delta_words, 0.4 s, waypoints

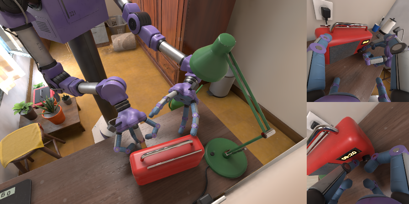R -56 576 255, 41 65 -64, -34 76 55, 21, tips 0 -6 181, 34 0 132, 0 34 132, -34 0 132. L 52 523 350, -49 40 -78, -51 -85 -12, 195, tips 0 110 179, 110 -1 179, 0 -110 179, -110 0 179. Camera 650, -3 75 66, 100 3 0

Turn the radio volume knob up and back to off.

R right 9 up 14 near 3 tipaway 1 tipleft 1 close 15t500514492i500500500m500500501r500500500 L left 2 down 9 away 3 tipaway 3 tipleft 3i496477499m500500500
